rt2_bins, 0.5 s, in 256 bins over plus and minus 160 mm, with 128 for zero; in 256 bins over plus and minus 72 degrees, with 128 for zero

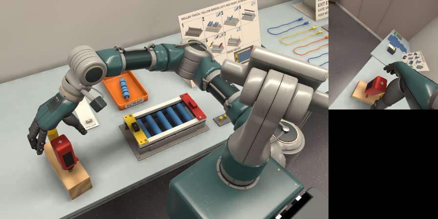R 424 214 234, -2 2 -100, 10 100 1, 96, tips 15 -12 123, 21 106 124, 4 106 126, -12 106 121, -27 101 104. Base. Camera -61 294 865, 50 -43 -75, -61 -79 6

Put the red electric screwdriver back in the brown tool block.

0 97 132 190 128 128 128 0 128 128 128 128 128 128 128 128 128 128 128 128 128 128 128 128 128 128
